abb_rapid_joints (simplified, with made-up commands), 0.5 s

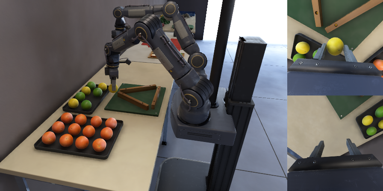R joints 1 33 4 60 -22 87 34, 561 -282 230, 0 0 -100, 50 86 0, 68. L joints -26 47 0 81 -22 59 64, 522 5 90, 6 -2 -100, -44 90 -5, 53. Torso joints 517. Base. Camera 116 1043 628, 19 -86 -48, -98 -22 1
T_ROB_R: MoveAbsJ [0.6,33.5,3.6,60.4,-22.2,87.1,33.8], v10, fine, tool0;
T_ROB_R: g_MoveTo 67.6;
T_ROB_L: MoveAbsJ [-25.6,47.4,0.4,80.7,-22.1,58.6,63.9], v10, fine, tool0;
T_ROB_L: g_MoveTo 52.5;
Set_torso [516.8];
Set_base [0.0,0.0,0.0];

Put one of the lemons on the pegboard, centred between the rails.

T_ROB_R: MoveAbsJ [0.6,33.5,3.6,60.3,-22.2,87.1,33.8], v10, fine, tool0;
T_ROB_L: MoveAbsJ [-35.9,41.4,5.0,98.9,-23.0,55.0,64.9], v300, fine, tool0;
T_ROB_L: g_MoveTo 48.5;
Set_base [-0.1,-0.1,0.0];
